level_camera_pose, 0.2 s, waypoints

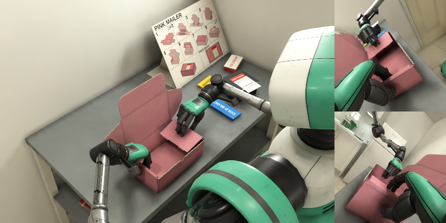R 69 905 889, -40 82 -42, -56 -58 -60, 45, tips 15 18 124, 24 78 125, 6 78 125, -10 40 64, -22 39 57. L -82 925 729, 7 100 6, -67 9 -74, 3, tips 16 -38 122, 23 -55 124, 6 -56 124, -10 -43 56, -22 -42 51. Base. Camera 983, 0 67 74, 100 0 0
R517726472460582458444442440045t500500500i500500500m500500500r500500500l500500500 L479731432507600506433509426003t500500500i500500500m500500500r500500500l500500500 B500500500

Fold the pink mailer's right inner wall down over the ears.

R517727473460582458444443440027t500503500i499496500m500495500 L479733432507600505433508426000t504464479i496522489m499519489
